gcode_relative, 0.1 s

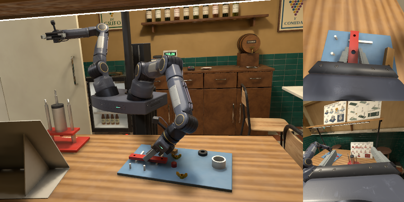R 272 -354 559, 70 71 -7, 71 -71 -3, 110. L 481 484 39, 18 -70 -69, -97 -25 0, 30. Base. Camera 1171 990 491, -80 -55 -25, -55 83 -5

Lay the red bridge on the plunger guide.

T2 G91 G1 X0.5 Y-0.8 Z6.9 A0.0 B0.0 C0.0 S0.5
